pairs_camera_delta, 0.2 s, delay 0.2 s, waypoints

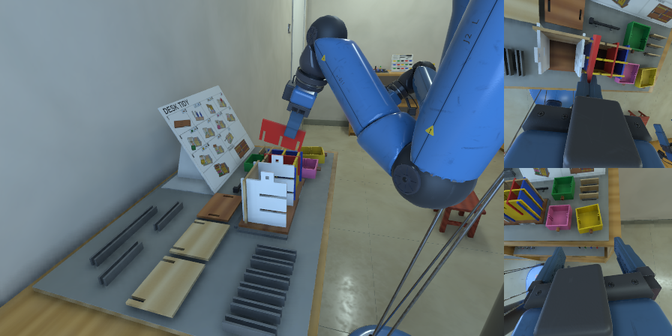R 394 -183 1006, -73 57 38, 13 -42 90, 94. L 96 -90 689, -21 73 65, 33 -58 75, 5. Base. Camera 1267, -4 -91 -42

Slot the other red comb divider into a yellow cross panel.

R: position x=+0 y=+0 z=+1 rotation rx=-0.6 ry=+0.4 rz=-0.3 | L: position x=+1 y=+9 z=+80 rotation rx=-11.9 ry=+2.7 rz=-7.2 grip=-5 | base forward=+0 left=+0 turn_left=+0.0
